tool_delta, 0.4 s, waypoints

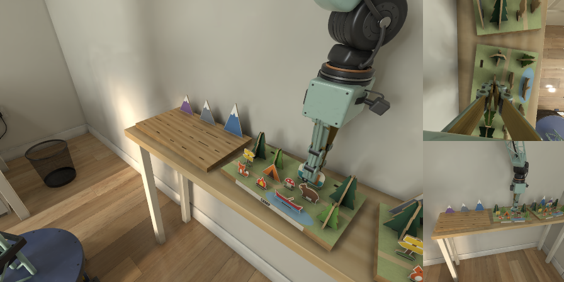R 259 361 419, 0 100 0, -75 0 -66, 2. Camera 1184, 0 54 84, 100 0 0

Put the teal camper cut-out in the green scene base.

R500500500500500500515
